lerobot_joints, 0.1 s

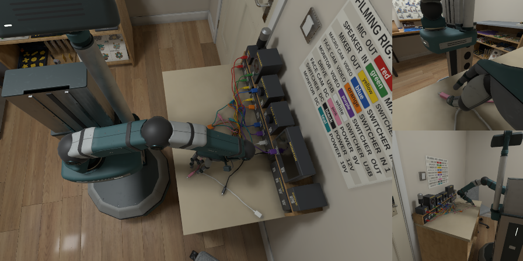R joints -81 58 68 108 -124, 164 422 37, 42 -52 -74, -77 -63 0, 9, tips 15 30 124, 16 64 126, 6 43 74. Torso joints 506. Base. Camera 372 351 996, -37 10 -92, 17 98 4
{"j1.pos": -81.0, "j2.pos": 57.9, "j3.pos": 67.8, "j4.pos": 107.9, "j5.pos": -123.7, "grip.pos": 9, "thumb_x.pos": 15.2, "thumb_y.pos": 30.1, "thumb_z.pos": 124.3, "index_x.pos": 15.6, "index_y.pos": 64.4, "index_z.pos": 125.9, "middle_x.pos": 6.5, "middle_y.pos": 43.4, "middle_z.pos": 74.3, "t1.pos": 506.2, "forward.pos": 0.0, "left.pos": 0.0, "turn_left.pos": 0.0}

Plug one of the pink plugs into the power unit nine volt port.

{"j1.pos": -79.4, "j2.pos": 58.4, "j3.pos": 70.2, "j4.pos": 105.1, "j5.pos": -123.7, "grip.pos": 9, "thumb_x.pos": 15.5, "thumb_y.pos": 29.3, "thumb_z.pos": 124.3, "index_x.pos": 15.6, "index_y.pos": 64.1, "index_z.pos": 125.8, "middle_x.pos": 6.4, "middle_y.pos": 43.1, "middle_z.pos": 74.7, "t1.pos": 506.2, "forward.pos": 0.2, "left.pos": 0.0, "turn_left.pos": 0.0}
